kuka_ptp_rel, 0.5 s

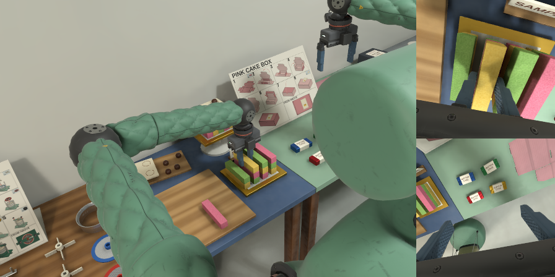R joints 104 62 -93 96 -83 98 -146, 790 -463 1143, 1 0 -100, 0 -100 0, 110. L joints 91 15 -106 89 91 -74 85, 786 -103 862, 0 0 -100, 20 -98 0, 30. Torso joints 657. Camera -81 269 1642, 79 -22 -58, -35 -93 -12

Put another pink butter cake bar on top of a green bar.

R: PTP_REL {A1 0.50, A2 -0.15, A3 0.21, A4 -0.17, A5 0.27, A6 0.61, A7 0.04}
L: PTP_REL {A1 4.07, A2 3.34, A3 0.41, A4 5.30, A5 2.58, A6 -1.44, A7 1.14}
SET_torso({t1 -7.8})
